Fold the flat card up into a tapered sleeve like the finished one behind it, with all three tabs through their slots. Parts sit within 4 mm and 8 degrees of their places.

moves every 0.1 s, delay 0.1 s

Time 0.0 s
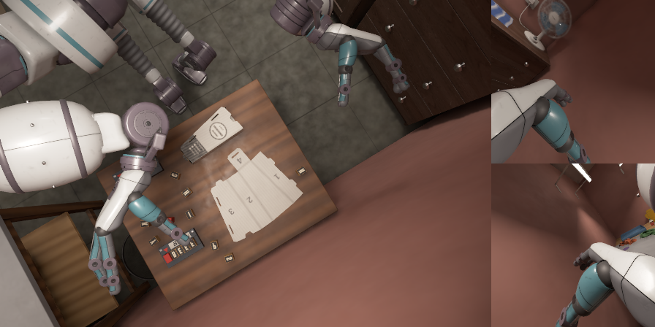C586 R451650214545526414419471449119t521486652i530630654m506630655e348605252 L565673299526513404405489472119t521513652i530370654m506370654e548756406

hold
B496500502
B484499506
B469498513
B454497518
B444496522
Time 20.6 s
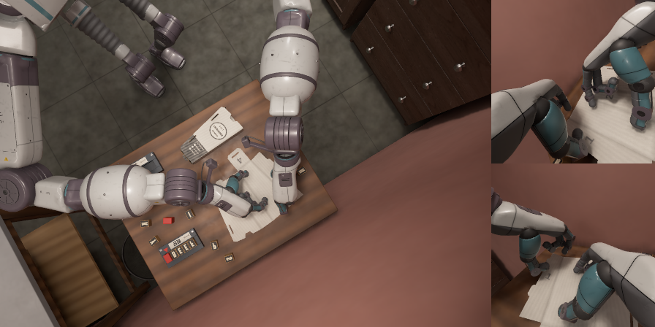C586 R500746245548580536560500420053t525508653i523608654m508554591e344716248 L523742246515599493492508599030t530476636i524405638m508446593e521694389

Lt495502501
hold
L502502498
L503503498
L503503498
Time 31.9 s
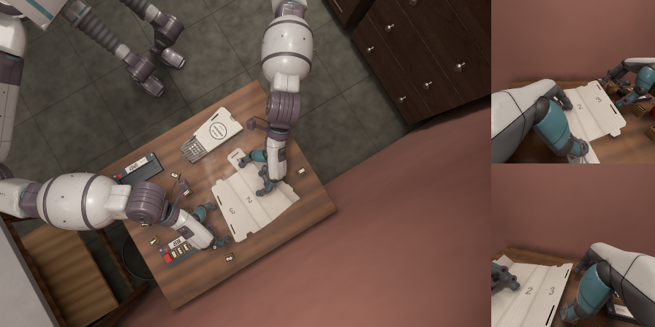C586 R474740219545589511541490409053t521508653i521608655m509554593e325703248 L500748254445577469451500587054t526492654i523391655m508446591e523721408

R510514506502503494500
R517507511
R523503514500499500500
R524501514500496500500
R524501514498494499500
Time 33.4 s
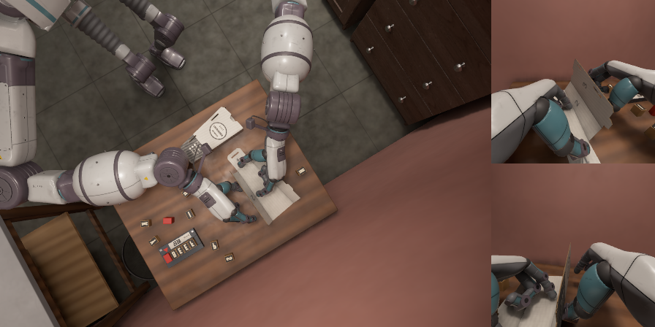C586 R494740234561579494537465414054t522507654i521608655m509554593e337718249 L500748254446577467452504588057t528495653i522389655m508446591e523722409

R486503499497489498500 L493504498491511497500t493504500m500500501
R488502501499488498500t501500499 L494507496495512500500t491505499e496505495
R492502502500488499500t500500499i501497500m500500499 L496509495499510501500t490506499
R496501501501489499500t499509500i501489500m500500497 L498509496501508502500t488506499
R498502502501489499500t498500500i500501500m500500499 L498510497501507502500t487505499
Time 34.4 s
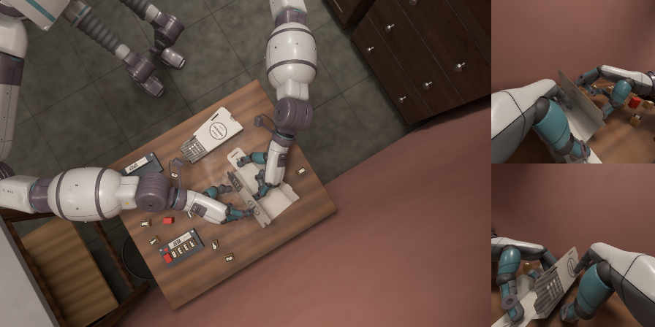C586 R488741237561577516566461435054t521507653i521610655m509554593e323707249 L496747253438574474472510595061t527497654i520385655m508446592e520724405

R505502502503488501500 Lt482506497
R503501499502495501500 Lt481506497
R499502498500506501500i501499500 Lt481506497
R498503495499513501500i501498500 Lt481506497
R498502489499516501500i501497499 Lt480506497
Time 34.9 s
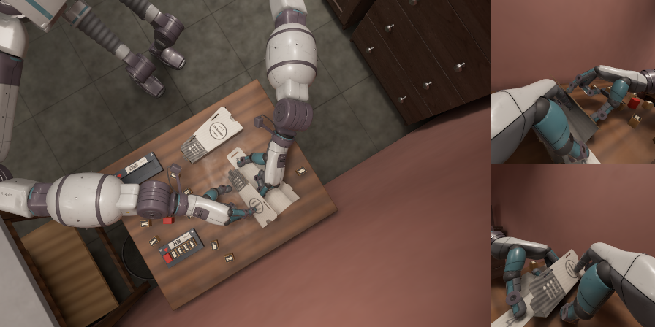C586 R489741237560578520569463438055t521507653i522611655m509554593e324703248 L496747252437574475472509596062t524498654i522385655m508446592e520724404

R500501485499517502500 Lt480506496i499500500
R502502486499516503500
R503501488499513503500i499500500 Lt480506496
Ri499500501
R501501497500503500500 Lt480506497
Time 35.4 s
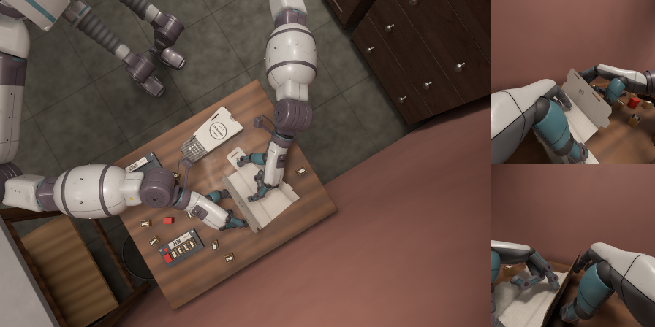C586 R489741230560580504553464423054t521507653i522609654m509554593e327710249 L496746252437574475472508596062t523498653i521385655m508446592e520723404

hold
hold
R501501504499498499500 L502512501500502499500t479507496
R500501509499496498500 L502513500502503500500
R499501512500491498500 L502513500501503499500
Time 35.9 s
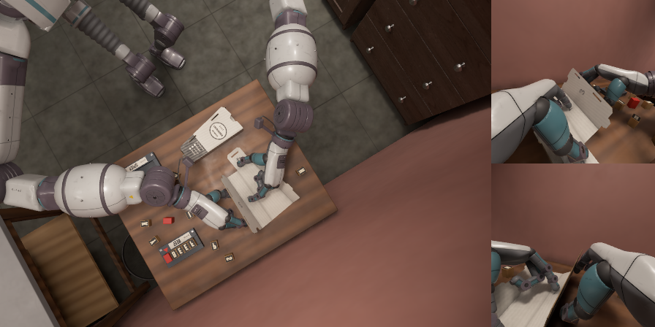C586 R489741231561579504553463424054t521507653i521608655m509554593e327711249 L496747252436573477472506596063t522499653i521385655m508446592e520723403

R500501512501486498500 Lt480504496
R503501509501483499500 Lt490499499i500501500
R506502506501481499500 L499512500t499491502i500505501m500500499
R507501503501483500500 Lt502485502i501510501m500500496
R506501501502487500500 Lt502482502i501513501
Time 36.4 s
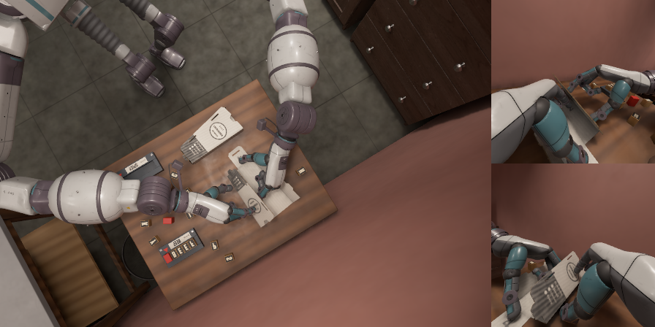C586 R490741238560577521570462440054t521507653i521609655m509554593e325705249 L497747253436574480474504597069t521505653i522386655m508446592e520722402

R502501499502496500500 Lt500480502i501514501m500500496
R498502497501506501500i501500500 Lt497485501i500509501m500500496
R497504495499513501500 Lt495493500i499501500m500500496
R498502489499517501500 Lt495498499i499494499m500500496
R499502485499518502500 Lt494500499i499493499m500500496
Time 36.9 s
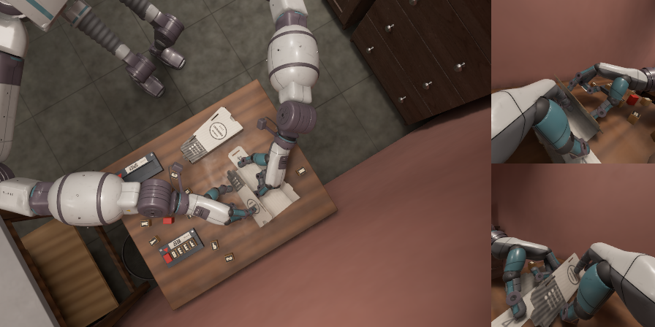C586 R489741236560578519568463436054t521507653i521608655m509554593e325704248 L497748253436574480475505597052t527494654i522397656m508446585e520723402

R501501484499517503500 Lt494501500i499493500m500499498
R502501488499514502500 Lt494501500i499495500m500500501
R502501492499509501500 Lt494501500i500496499m500500503
Lt494502500m500500504
Lm500500504
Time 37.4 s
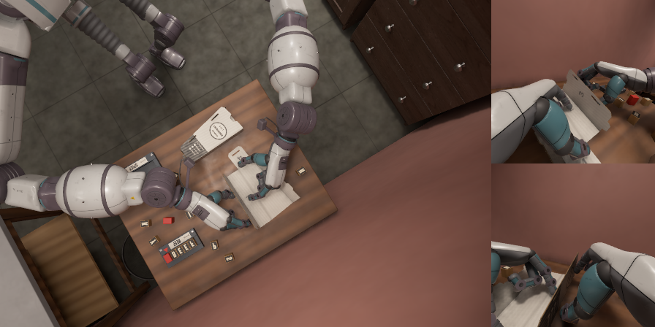C586 R490741230560580504553464423054t521507653i521608655m509554593e327711249 L497748252436574480475505597058t527495654i522389655m508445585e520723402

R500501500 Li500498500m500500503
Lm500500503
L498506500
L499500501t494503499i499498500m500500502
L501495502498497499500t494504499i499497500m500500503
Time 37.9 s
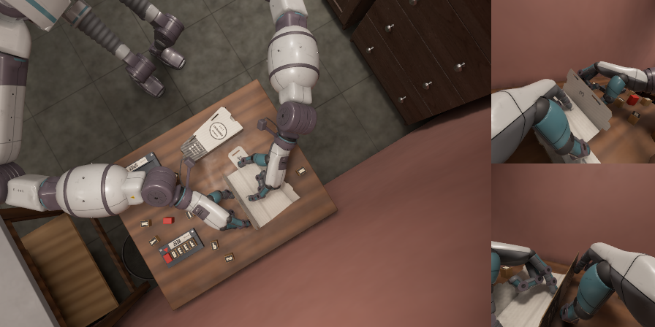C586 R489741230560580504552464423054t521507653i521608655m509554593e328711249 L497748252436574480475505597059t527495654i522387655m508445589e520723402

L503491504498492498500t495505499i500497500m500500503
L505489507497487498500e513489522
Rt500501500 L505489508497484498500m500500501e514488526
L505489509498482498500t500499500i500502500e511492524
L504491509499482499500t500497500i500501500e507498519
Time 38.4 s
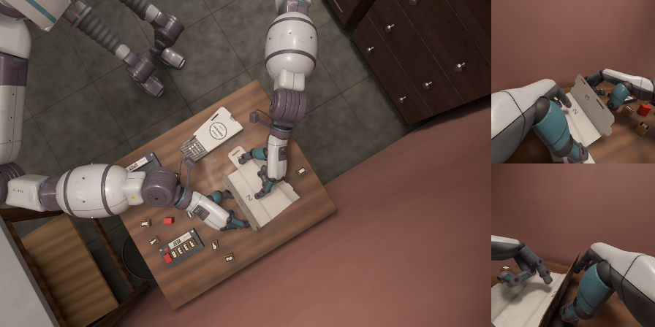C586 R490741230560580504553464423054t521507653i521608655m509554593e327711249 L499743255444575465457509590065t521500653i522384655m508446592e524719410

L505491509499482499500t500498500e504502516
L505493509500482500500i500501500e501507512
L504493509500481500500e498510508
L504495509500481500500
L504495509500481500500t500499500i500502500
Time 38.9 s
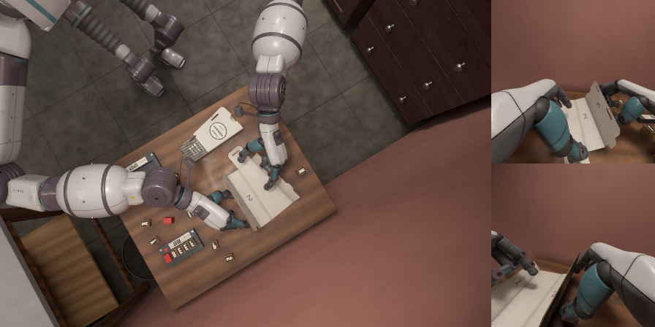C586 R490741230560580504553464423053t522508653i521608655m509554593e327711249 L502739259459575448430511571062t522498653i522386655m508446593e526721417

L503498509501481500500
L502500509501481500500i500501500
L501502509500481499500e493512494
Rt500499500 L500503509500482498500
L499503509500482498500
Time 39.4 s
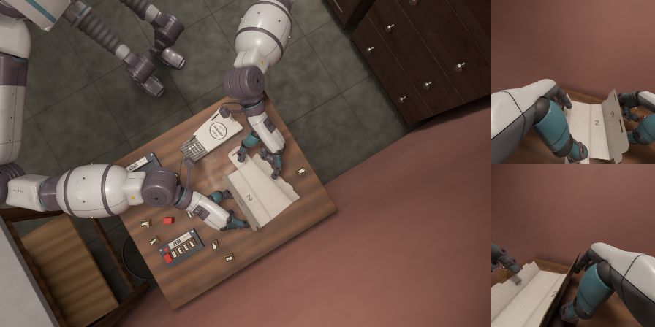C586 R490741230560580504553464423053t522508653i521608655m509554593e328711249 L504737263479574437411512543060t522497653i522387655m508446593e523728417

L499505509501481499500
L499508509501481500500e489511484
L499513508501483501500e490511487
Rt499500500 L500522504501490502500e491512494
R501500500500501500500 L500526500e494512500
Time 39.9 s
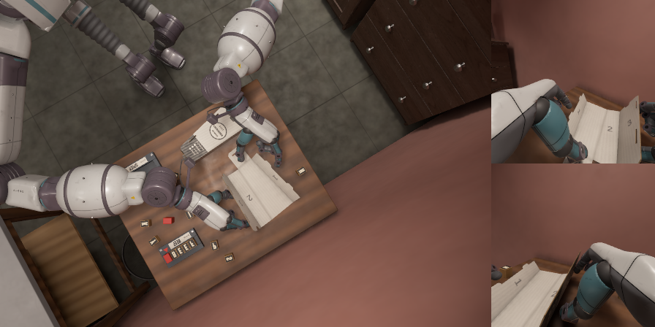C586 R489741230560580504553464423053t522508653i521608655m509554593e328711249 L505740268499574433402512514060t522497653i522387655m508446593e518735412

R503500500500505500500 L501521498501503499500
R505500501498507499500 L500510496501508497500
R507499503496506497500 L500506493500513497500
R509498504493503497500 L500506491500515497500t495500500
R511496507491501497500 L501506492500514497500t494500500e508491511
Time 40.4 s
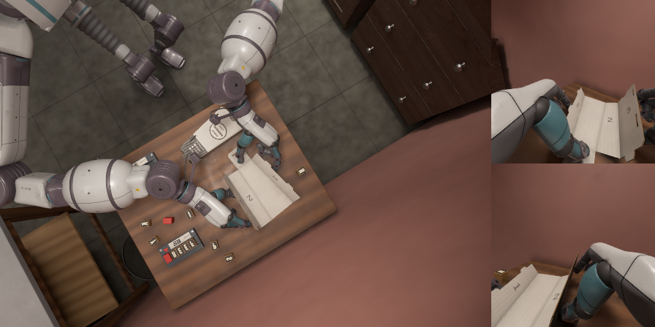C586 R492740231562578496545460421053t521508653i521608655m509554593e330715250 L505746266492574433404513526060t526497653i522387655m508446593e518737415

R512495510491498498500t501500500 L500505493500513497500t492500500
R513495511491495499500 L499505494499511496500t491500500
R513496510492492501500 L499505495499509496500t490501500
R514496509494489502500 L499505495499508497500t489501500
R514496508495487503500 L500506495500508498500
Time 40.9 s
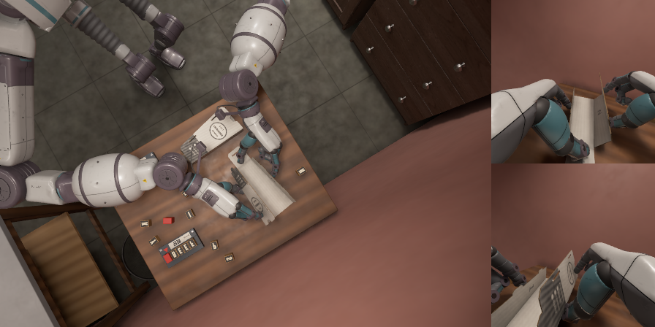C586 R498738235564576489551448432053t521508653i521608655m509554593e335719250 L504745264482574435412516544059t526496654i521387655m508446593e521732419

R512498507496485503500 L500507496500506499500t488502499
R509500505498487502500t502500500 L500507497500504499500t493502499i500501500
R505501503500493501500t503500500 L500507498t496502499m500500499
hold
Rt503499500 L500506499500501498500t496501500m500500498
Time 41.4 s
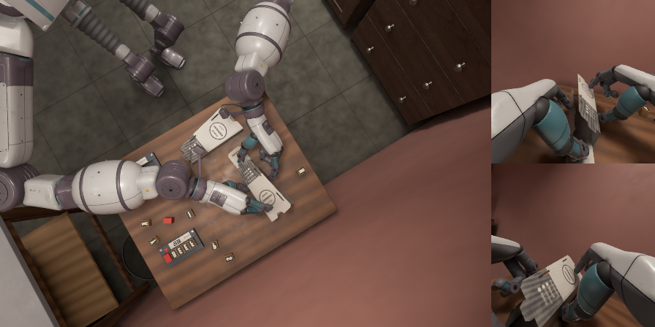C586 R502737239562579497565447446053t520508653i521608655m509554593e337714248 L503746263476574437415516550059t525496654i521388655m508446592e523731420

Lt496500500
hold
R502501499501499502500t503499500 L500506499
R506503497502498507500 L500506499500499498500
R509504496504498510500 L500506499500498498500
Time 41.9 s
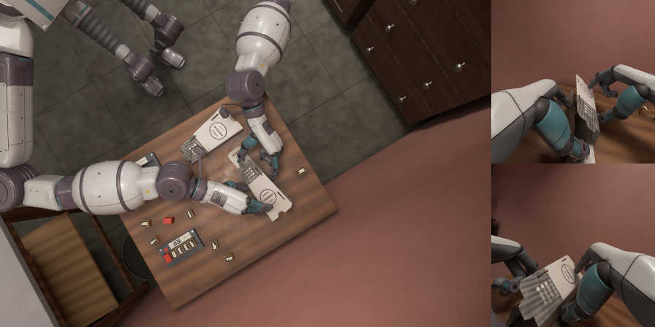C586 R502737239560580499567449446054t521507653i521608655m509554593e337713248 L503746263476574437415516551059t526496654i521388655m508446591e523731420

R507505498507500511500 L500506499500499499500m500500501
R502505500508503511500t501499500i500502500
R498504501508506510500
R497503500507505508500t501498500
R498503498505501507500 L500505498501500499500
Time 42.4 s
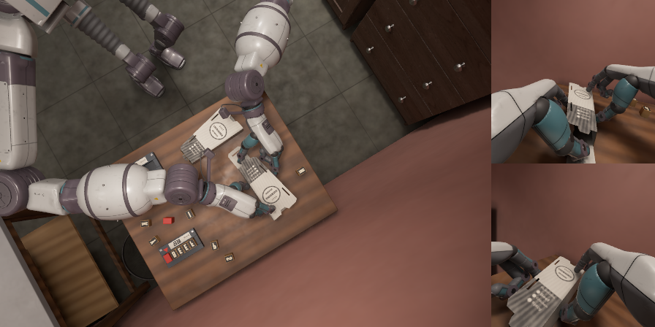C586 R503739239545589507572468438057t522506653i522611655m509554593e344708245 L504746263477574437415516550059t527496654i521388655m508446591e522731420

R498503496503496505500t501499500e502491498 L501504498502498502500
R498504495502493503500t499500500e499490498 L503502499504495505500t495502500i500499500
R498505494502492502500i499497500 L505498501505491509500t495503500i500498500m500500501e500495491
R499505495502494502500i499496500 L506494503505488511500e500494489
R500505497501496502500t499501500 L505493504505489510500m500500501
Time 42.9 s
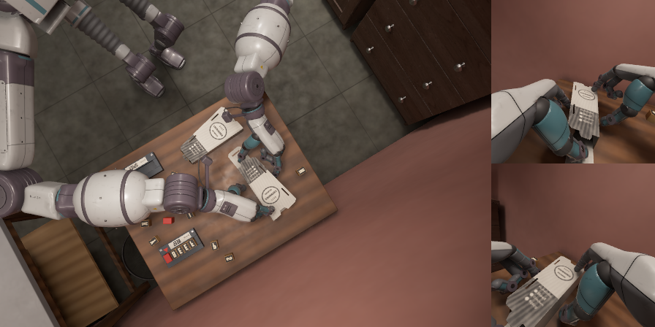C586 R502738237540591514579474444058t522505653i522612654m509554593e344704244 L505745263475575439409504542061t522498654i521386655m508446592e522730418

L502497503503493506500m500500501
Ri499496501
Ri499495501
hold
R500506499
hold
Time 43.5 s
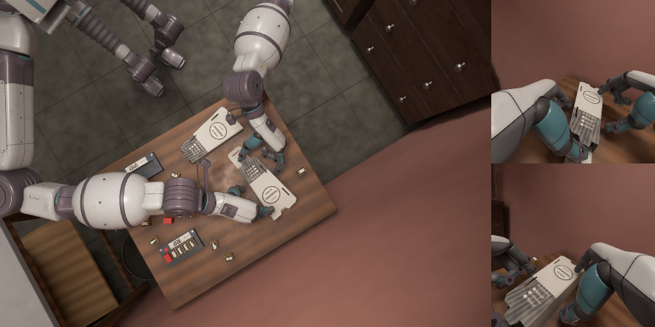C586 R502738237539591515580474446057t521505653i521612655m509554593e344703244 L506744265475575439406496534063t521499654i521386655m508446593e522729415

Ri500495500 L500500499
Ri500494500 L499500499
hold
hold
hold
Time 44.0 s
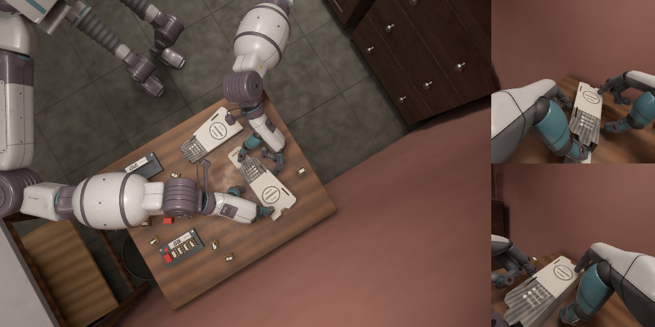C586 R502738237540591515580474446057t521505653i521611654m509554593e344703244 L505743264475575439406497534063t521499654i521386655m508446593e522729415

R500505500
R500503500i500493500
hold
Ri500493501
hold
R500503501
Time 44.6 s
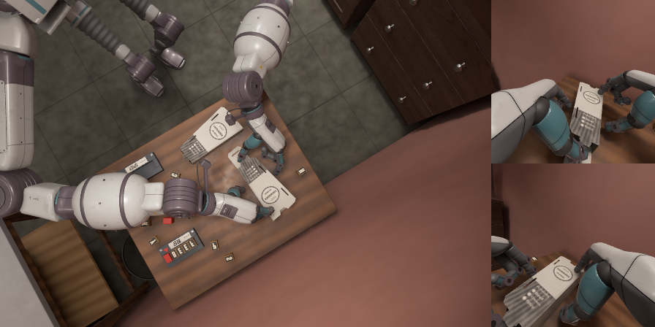C586 R501738237539591515580475446056t521505653i521610655m509554593e344703244 L505744264475575439406497534063t521499654i521386655m508446593e522729415

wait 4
R501503500
hold
R500503501i500495500
R500503501
hold
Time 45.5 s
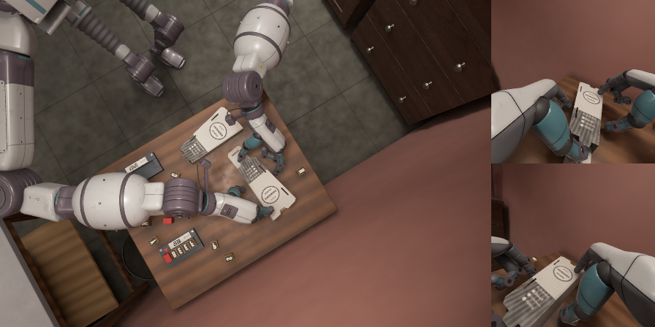C586 R502738237539591515580475446056t521505653i521609655m509554593e345703244 L505744264475575439406496534063t521499654i521386655m508446593e522729415

hold
Ri500497500
L500500501t501500499
R500503500 L500500503
R500504500i501498500 L499500504
R500505500
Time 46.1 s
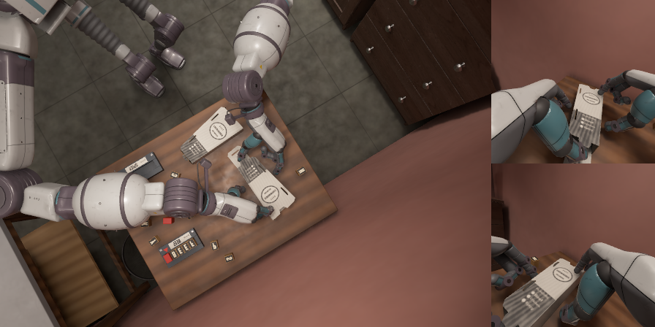C586 R502738237539591515580475446055t521506653i521609655m509554593e345703244 L505744265475575439406497534062t521499653i521386655m508446593e522729416

R500506500i501499500
hold
L501501500
Ri499498500
hold
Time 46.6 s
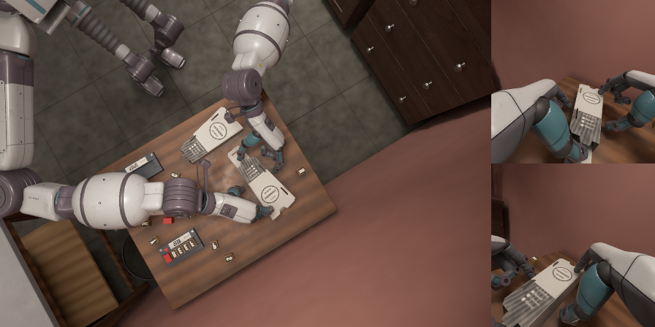C586 R501738237539591515580475446056t521506653i522610654m509554593e344703244 L505743266475575439406497534063t522499653i521386655m508446593e522729416

R501505501501501501500 L500501499500502500500
R502505503500507500500 L499502498500507499500
R504504506499512499500i499499500 L499502497500511498500
R504503505499512499500i499499501 L500501497499510499500
R503503503499509499500 L500500497499507500500
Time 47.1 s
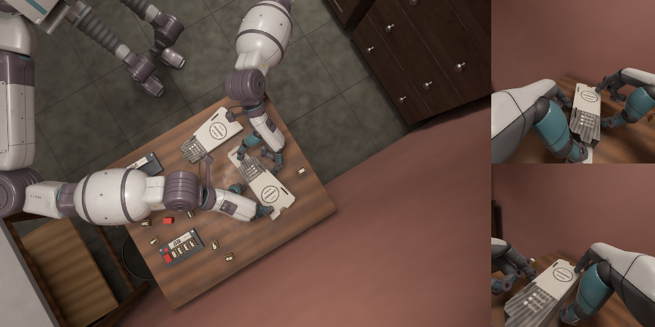C586 R502739238542590511575473439056t521506653i521610654m509554593e345705245 L504744265471576441409498542063t522499653i521386655m508446593e523729418

R503502498 L502501495500504500500
R505502495i500499500 L504500493e502494496
R508502490 L507501490
R511502488 L510500488
R512502486e512498499 L512500486
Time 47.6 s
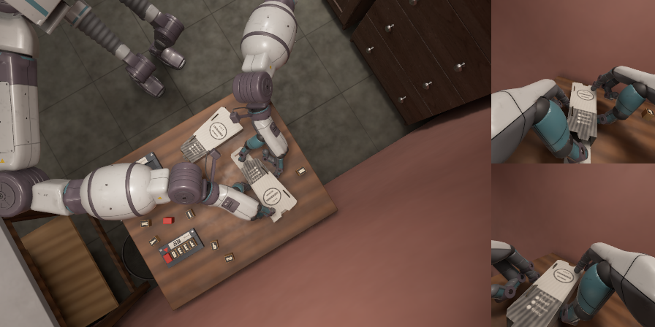C586 R504739237543590507569471434056t521506653i521610655m509554593e348707245 L506744262468576443412498548063t522499653i521386655m508446593e524727417

R511502486 L512500487
R509502489 L509500490
R506502492500499501500 L506500494500499500500
R502504493500494500500i500500499 L503500500500494500500
R499504493501490501500 L501500505500490499500t500495501i500502500
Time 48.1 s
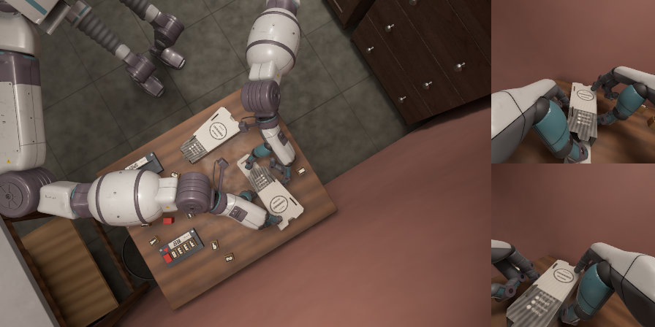C586 R509739231543590507570472434056t521506653i521610655m509554593e352707245 L510744257467576443412498548063t522499653i521386655m508446593e523725412

R497501492506489504500 L498496507503492498500t500494501i500505500e500496495
R499498491512491507500 L495492507508496496500t500493500e504484492
R501496491516494509500i500499501 L495489508512498494500i500505500e506475488
R501496492517496509500 L493490509514499493500t499497500i500505500
R501497494518498508500i499500501 L493489509515500492500t500496499i500505500
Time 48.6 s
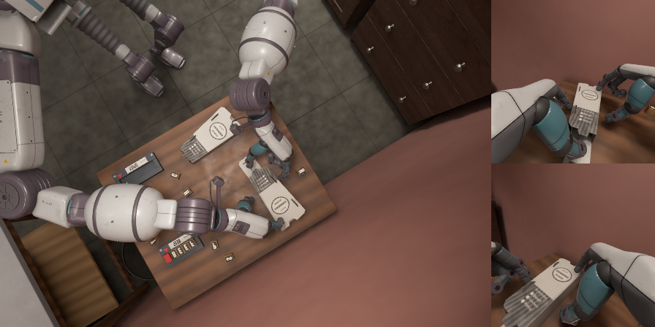C586 R508737228535590525581484443056t521506653i522610654m509554593e355702244 L510741261478582447407499538053t522492653i521391655m508446593e523721409

R502498496519501507500 L493491508515500492500t500495497i500505497
R503499498517507505500 L494495507515499492500t500495496i500505495
R504501500515512503500 L493499506515499493500t500496493i501505492e498476478
R503503503512515499500e494499500 L492501505516499493500i501504492e496476477
R502505504509516496500 L492503505516499492500i501504492e494479476
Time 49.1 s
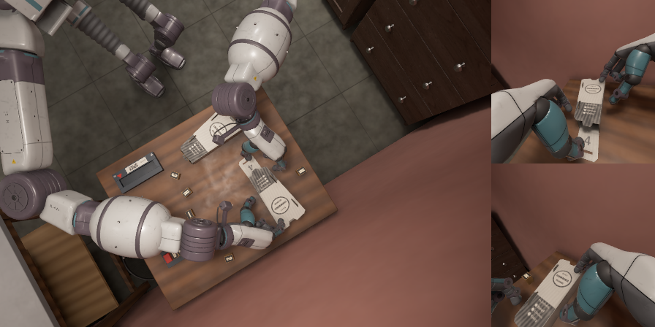C586 R509734228531582549577508437056t521506653i522610655m509554593e361702243 L507738266491595469407503537041t522484649i522400649m508446593e524709400

R501507505506516494500 L492505504515499492500t501496493i501504492e492482476
R500508505504514492500 L493507505515499492500t501496496i500500501
R500511505501510491500i498501499 L494507505515499492500t501498497i500499501m500500499
R499513504499506492500 L493508504514499493500t501498496i500501498m501500500
R499512503499503495500 L495507502512499494500t500501500i500501498m500500499
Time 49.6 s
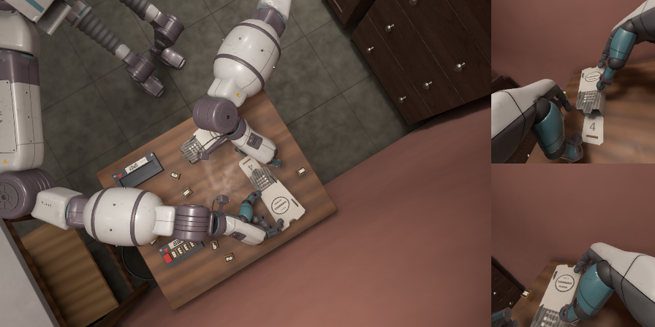C586 R511734230553572545561505421056t521506653i522610655m509554593e352703244 L504741270505600495407507536035t523480641i523404643m508446593e520700389

R500511501499501499500i497501499 L497505501509499496500t500501501m500500499
Lt500500501i500500499m499500500
Rt497500500 L501501500t500499499i500501499m500500499
Ri497500500
Rt496500500 Lt500499497i500500499m500500501
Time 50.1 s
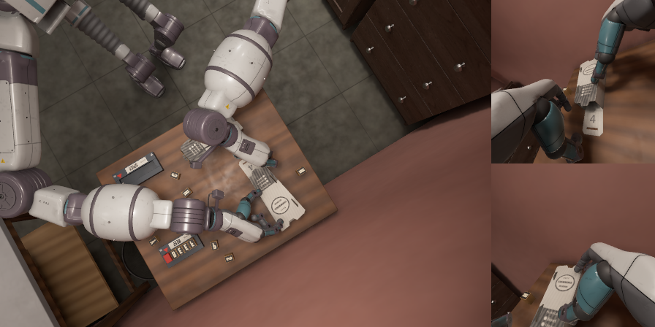C586 R510735230557570542559500419057t524506653i522611654m509554593e350705244 L502742272511599507407508536033t523479640i523405640m508446592e517698383

L502504499500501500500t500500499i500501500m500500501
R501511500t495500500 L508513501500503500500m500500499
L512521503500505500500t500500499i500500499m500500501e507506512
R501512500t494500500i497499500 L510521503m500500501e505506510
L504516500e501505503
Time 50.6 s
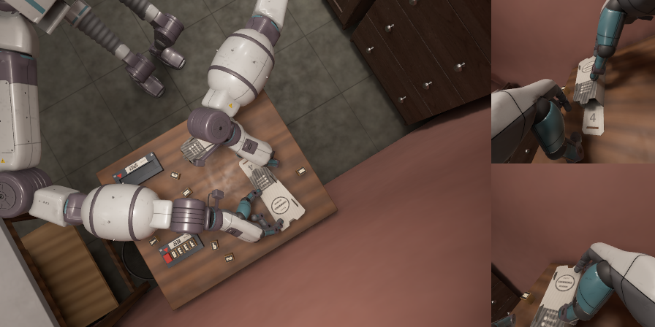C586 R510735230558570542559500419057t524506653i522611654m509554593e350705244 L505746273512599507409508540032t523479638i524406639m508446592e518700386

Rt494500500 L501513498
Rt494500500 L502511498
Rt493500500i497499500 L504506496t501500500
L507506493
R501512499500501501500t492499499 L507506492
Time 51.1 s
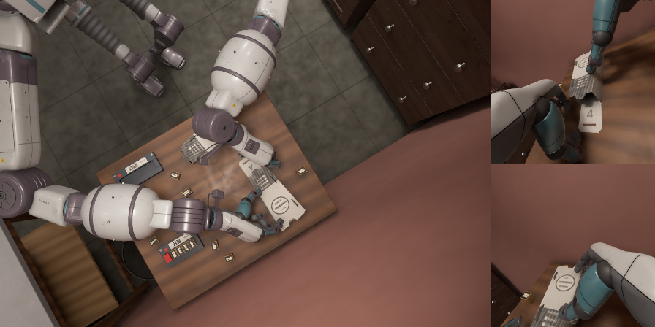C586 R510735231558570542559500419056t523506654i521611655m509554593e350705244 L506751272511599507409508541032t523478636i524406638m508446593e518702387

Rt496499499i499498500 L506505492
Rt498499500i500499500m500500499 L505505494t502501501
Rt498500500m500500498
R501512500t498500500i500498500
L503506497t504500501
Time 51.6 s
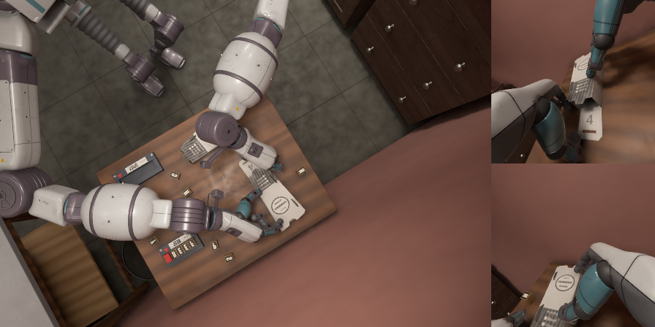C586 R510735231558570542559500419056t524506654i522611655m509554592e350705244 L507751270511599507409507541033t521479637i524406638m508446593e518701386

Lt505499501
hold
Rt497500500 L502505497t506499500
L502500498t506498500
L502494498t506498500
Ri498498500 L502488497
L503484495t505497499
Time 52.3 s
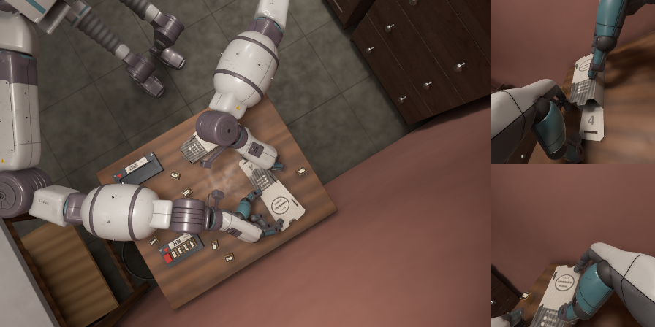C586 R510735230558570542559500419056t524506653i523611655m509554591e350705244 L508749270511599507409508542034t523480638i524406638m508446593e518701386

L504483492t505497499e498486492
L506482489
L508483486
L508487486t504497498
L505493490
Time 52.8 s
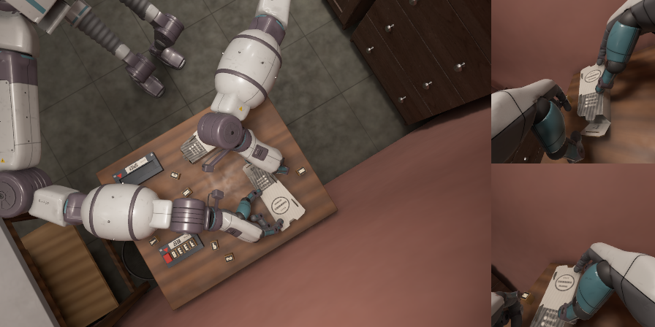C586 R510735230558570542559500419056t524506654i523611655m509554591e350705244 L511740267511599507409508541031t525477637i524406638m508446593e518695383

hold
hold
L500501500t500501500
L494502507t499501501
L488504513t498501501
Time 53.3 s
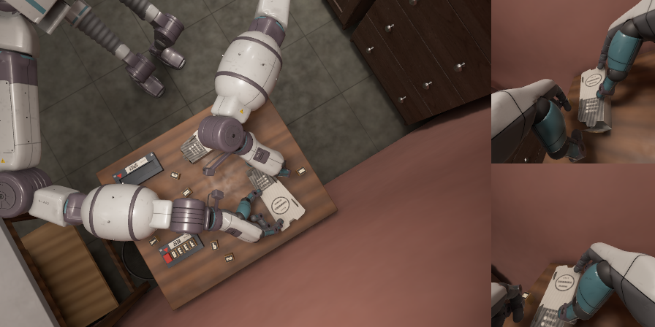C586 R510735230558570542559500419056t525506654i523611655m509554591e350705244 L511739265512599507409508541031t527477636i524406638m508446593e517694382

L489506514496499501500t497501501
L494508511492497502500e508511517
L497509509489496502500e508513518
L497509508489496502500e507515518
L497510506489496502500e506517517
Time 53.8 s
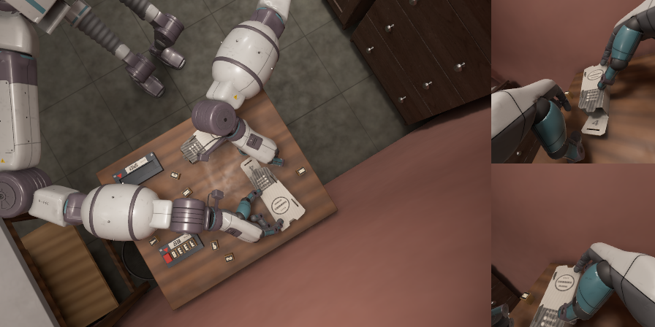C586 R510735230558570542559500419056t525506654i523611655m509554591e350705244 L506741272510599495407511536032t524478637i524406638m508446593e520699389

L500511504489496502500
L501511502489496502500
L502511502489496501500
L503513500486496501500
L504515497484496501500
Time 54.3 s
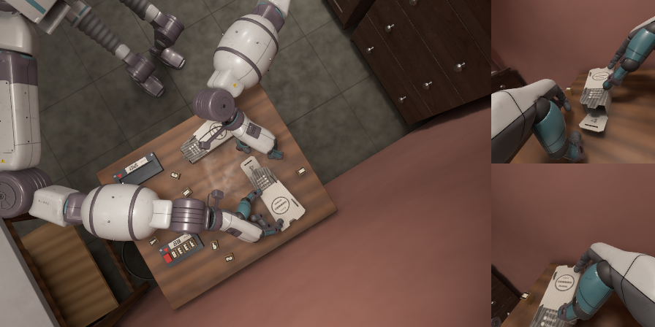C586 R510735230558570542559500419056t525506654i523611655m509554591e350705244 L505746273509597475405515527032t524478637i524406638m508446593e522708397

L509511492489497501500e500514509
L511506487e498502498
L512500484499499500500e498496492
L511497484e498495492
L510494486
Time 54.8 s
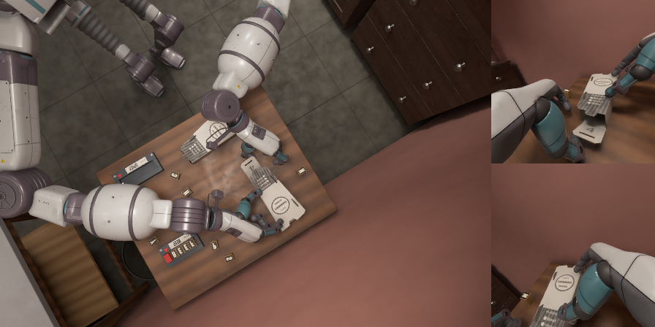C586 R510735230558570542559500419056t525506654i523611655m509554591e350705244 L510749267509593463404517521032t524478637i524406638m508446593e522713400

L511492487
L509494489t499500500
L508496490
L506498493
L504499495
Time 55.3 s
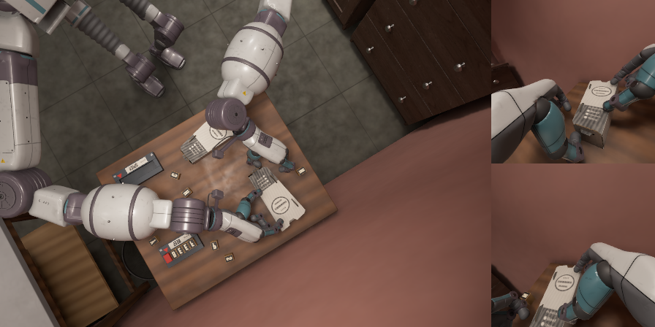C586 R510735230558570542559500419056t525506654i523611655m509554591e350705244 L514745262509593463404517521033t523479637i524406638m508446593e521711396

L504500496t501499499
Lt503499499
L503501497500500500500
Lt505498499
hold
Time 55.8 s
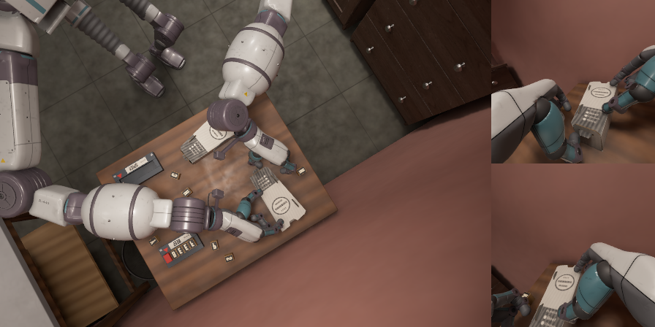C586 R511735230558570542558500419056t525507654i523612655m509554591e350705244 L515745261509593463404518522033t520479637i524406638m508446593e521711395

Lt506498498
R501510500 L502500499t505500501i499498503
R501504500t496498500i499499500m500500501 L503498504t505500502
R500496500 L505493509t505500502
R498485499t496494499i498503500m500500502 L506487513t503504508i499497506e508491511
R495475498t498490499i499508500 L506479514t498508512i498493512e509487512
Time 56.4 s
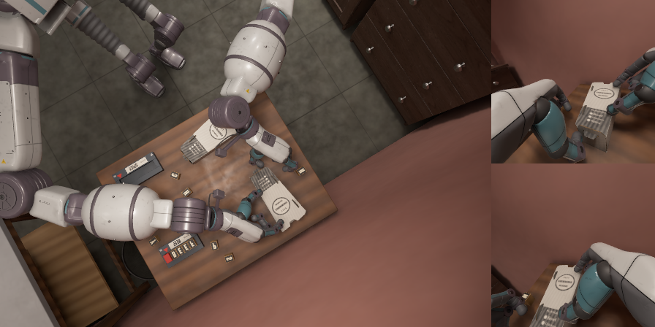C586 R511735230557570542558501419057t523506654i522612655m509554592e350705244 L516743263509593463404517521034t526479639i523403641m508446593e522710397

R488469499t499488500i499510500 L506474514t496508512i499491512e508486510
R483469500t500489500i500510499 L505473512t497509507i500494506e506487507
R479472502t500490499i500509499 L505475511t499508503i500491502e506487508
R476474502i501507499 L505474511t502511501i500489500e506487508
R475475504t500496499 L504474512t499513500i500488500e506487509
